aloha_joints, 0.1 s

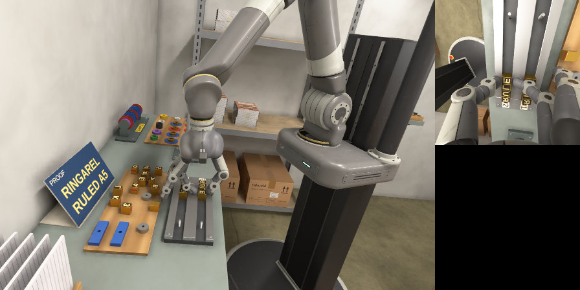R joints 1 20 6 124 -13 48 13, 467 39 50, -10 3 -99, 93 -36 -10, 22, tips 0 -24 176, 30 99 175, 0 22 178, -30 94 176. Torso joints 684. Base. Camera 726 636 463, -40 -83 -39, -91 38 13
[0.022, 0.354, 0.103, 2.158, -0.219, 0.846, 0.218, 0.15, 0.000, -0.024, 0.176, 0.030, 0.099, 0.175, 0.000, 0.022, 0.178, -0.030, 0.094, 0.176, 0.684, 0.000, 0.000, 0.000]

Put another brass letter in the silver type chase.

[0.037, 0.329, 0.108, 2.147, -0.231, 0.880, 0.166, 0.16, 0.000, -0.025, 0.176, 0.030, 0.103, 0.172, 0.000, 0.022, 0.178, -0.030, 0.100, 0.173, 0.684, 0.000, 0.000, 0.000]
